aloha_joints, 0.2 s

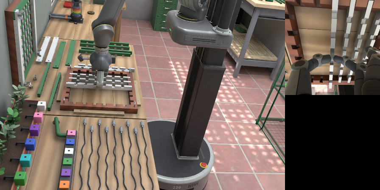R joints -32 48 -5 112 1 25 105, 488 215 833, -1 -3 -100, 1 -100 3, 5, tips 0 -16 158, 30 106 170, 0 12 160, -30 105 171. Torso joints 849. Base. Camera 512 1468 1600, -16 -83 -54, -99 10 13
[-0.551, 0.835, -0.086, 1.961, 0.018, 0.429, 1.831, 0.03, 0.000, -0.016, 0.158, 0.030, 0.106, 0.170, 0.000, 0.012, 0.160, -0.030, 0.105, 0.171, 0.849, 0.000, 0.000, 0.000]

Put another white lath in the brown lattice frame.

[-0.552, 0.834, -0.087, 1.960, 0.017, 0.432, 1.831, 0.00, 0.000, -0.014, 0.156, 0.030, 0.106, 0.170, 0.000, 0.009, 0.158, -0.030, 0.106, 0.171, 0.849, 0.000, 0.000, 0.000]
